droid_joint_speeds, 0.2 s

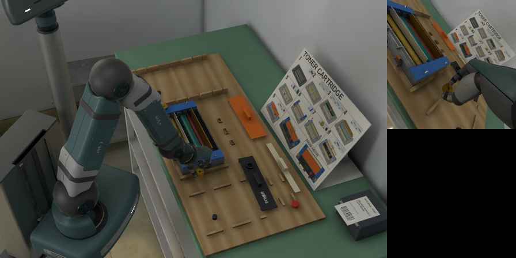R joints -61 19 141 -18 -1, 251 369 97, 1 0 -100, 48 88 1, 10, tips 15 30 124, 15 65 125, 6 45 63. Torso joints 674. Base. Camera 675 -641 1386, -29 65 -71, 92 40 0

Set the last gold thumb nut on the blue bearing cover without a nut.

[-0.42, -0.02, -0.18, 0.22, 0.00, 1.00, 0.000, 0.000, 0.000, 0.000, 0.000, 0.000, 0.000, 0.000, 0.000, 0.000, 0.000, 0.000, 0.00]
